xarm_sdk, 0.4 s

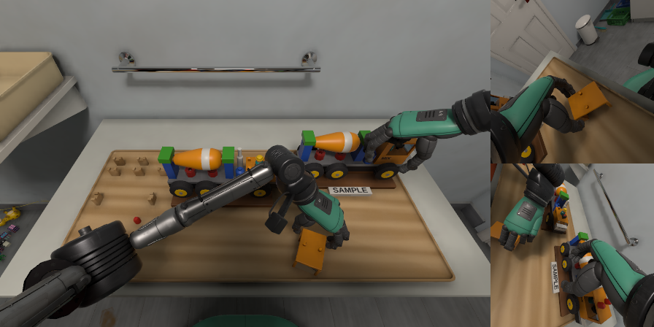R 439 -303 937, 1 -1 -100, 54 84 0, 50, tips 15 14 124, 23 79 125, 6 80 126, -10 40 66, -21 39 60. L 331 -159 800, 0 0 -100, 37 93 0, 60, tips 15 -8 125, 23 -83 125, 6 -84 125, -10 -40 66, -21 -40 59. Base. Head 0 43. Camera 135 0 1293, 64 0 -77, 0 -100 0
right.set_servo_cartesian([438.9, -302.6, 937.5, 180.0, 0.6, 147.2])
right.set_gripper_position(445)
right.move_thumb(15.3, 14.3, 124.1)
right.move_index(23.5, 79.4, 125.4)
right.move_middle(6.1, 79.6, 125.6)
right.move_ring(-9.8, 40.0, 66.1)
right.move_little(-21.3, 39.3, 59.5)
left.set_servo_cartesian([331.2, -158.5, 800.3, 179.8, -0.1, 158.3])
left.set_gripper_position(529)
left.move_thumb(14.9, -8.4, 124.6)
left.move_index(23.3, -82.9, 125.1)
left.move_middle(6.3, -83.5, 125.0)
left.move_ring(-9.7, -40.3, 66.2)
left.move_little(-21.0, -39.5, 59.3)
base.move(0.0, 0.0, 0.0)
head.move(0.0, 43.0)

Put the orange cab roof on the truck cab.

right.set_servo_cartesian([439.0, -302.7, 938.1, 180.0, 0.6, 147.2])
right.set_gripper_position(444)
right.move_thumb(15.4, 14.3, 124.1)
right.move_index(23.5, 79.4, 125.3)
right.move_middle(6.1, 79.7, 125.6)
right.move_ring(-9.9, 40.2, 66.2)
right.move_little(-21.1, 39.4, 59.7)
left.set_servo_cartesian([331.3, -158.8, 798.0, 179.8, 0.0, 158.4])
left.set_gripper_position(325)
left.move_thumb(15.8, -30.3, 121.7)
left.move_index(22.6, -70.7, 124.2)
left.move_middle(6.3, -70.9, 123.2)
left.move_ring(-9.7, -40.3, 63.2)
left.move_little(-21.0, -39.5, 56.3)
base.move(0.0, 0.1, 0.0)
head.move(0.1, 43.0)
